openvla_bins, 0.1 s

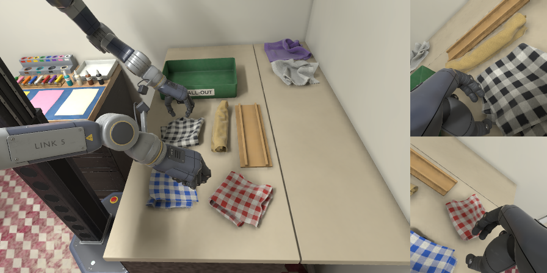R -41 104 636, 6 64 77, 100 -6 -3, 32, tips 15 23 125, 24 70 126, 6 70 125, -10 41 66, -22 40 59. L -95 -89 968, 8 72 69, -100 3 7, 37, tips 15 -21 124, 24 -73 125, 6 -73 125, -10 -40 66, -21 -39 60. Base. Camera 641, -7 -72 -70

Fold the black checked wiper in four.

128 128 128 128 128 128 85 128 128 128 128 128 128 128 128 128 128 128 128 128 128 128 128 129 128 128 126 126 99 128 128 128 128 128 128 128 128 128 128 128 128 128 128 128 128 128 128
